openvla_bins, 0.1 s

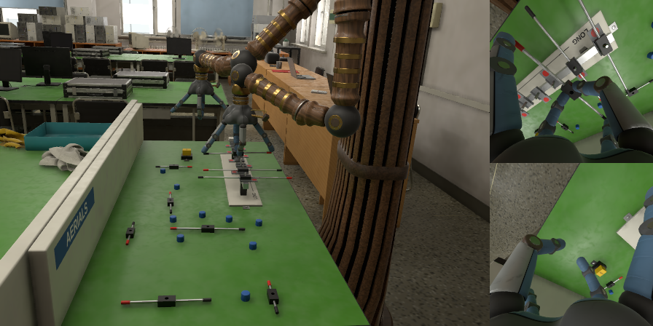R -223 -245 2173, -4 95 31, -3 31 -95, 39, tips 0 -30 179, 145 0 157, 0 29 179, -145 0 159. L -24 -47 1615, -5 95 31, 22 31 -92, 14, tips 0 16 177, 129 0 170, 0 -18 178, -130 0 170. Base. Camera 624, 4 -95 -31

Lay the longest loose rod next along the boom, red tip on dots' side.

128 128 128 128 128 128 51 128 128 128 128 128 128 128 128 128 128 128 128 130 128 140 126 133 130 0 128 128 128 128 128 128 128 128 128 128 128 128 128 128 128
